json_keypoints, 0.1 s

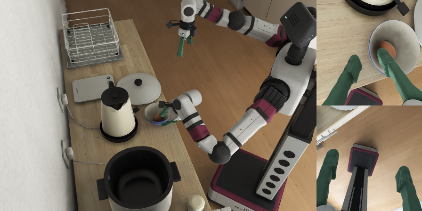R 525 37 255, 0 0 -100, 0 -100 0, 100. L 463 357 90, 53 7 -84, 66 -66 35, 30. Camera 77 1122 1126, 32 -59 -74, -87 -49 1
{"right": {"points": [525.2, 36.9, 375.0, 525.3, 96.8, 255.0, 525.3, -23.2, 255.0]}, "left": {"points": [398.9, 348.5, 191.0, 479.1, 340.7, 98.6, 446.1, 374.1, 80.8]}}

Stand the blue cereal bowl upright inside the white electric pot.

{"right": {"points": [525.9, 36.9, 374.7, 525.9, 96.9, 254.7, 525.9, -23.1, 254.7]}, "left": {"points": [407.2, 344.8, 170.8, 486.4, 338.2, 77.8, 455.4, 369.6, 61.1]}}
